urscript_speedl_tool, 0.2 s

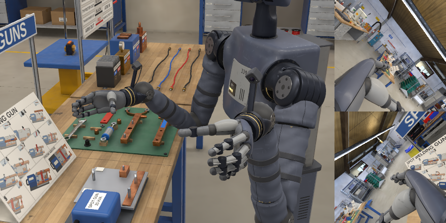R -220 529 1207, -18 1 -98, -98 -6 18, 96, tips 15 -12 123, 21 106 124, 4 106 125, -13 107 122, -28 104 102. L 53 371 690, -92 -4 -40, -40 11 91, 96, tips 15 12 123, 21 -106 124, 4 -106 125, -13 -107 122, -28 -104 102. Base. Camera 872, 0 41 91, 100 1 0

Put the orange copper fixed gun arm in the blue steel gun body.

speedl(in_tool([0.034, 0.009, -0.055, 0.00, -0.07, -0.10]), a=5) # right
rq_move(19) # right
set_thumb([0.000, 0.047, 0.005]) # right
set_index([0.000, -0.047, 0.005]) # right
set_middle([0.000, -0.050, 0.000]) # right
set_ring([0.000, -0.047, 0.000]) # right
set_little([0.000, -0.035, 0.020]) # right
speedl(in_tool([0.000, 0.000, 0.000, 0.00, 0.00, 0.00]), a=5) # left
rq_move(0) # left
set_thumb([0.000, 0.000, 0.000]) # left
set_index([0.000, 0.000, 0.000]) # left
set_middle([0.000, 0.000, 0.000]) # left
set_ring([0.000, 0.000, 0.000]) # left
set_little([0.000, 0.000, 0.000]) # left
set_base([0.000, 0.000, 0.00])
